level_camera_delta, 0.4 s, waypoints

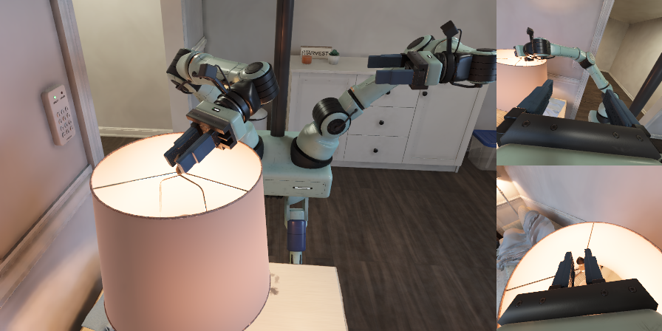R -113 304 544, -62 39 -69, -74 0 67, 22. L 295 225 833, -99 7 11, 11 -6 99, 94. Camera 1511, 1 50 87, 100 -1 0

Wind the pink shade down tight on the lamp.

R500501501500421500500 L499500500
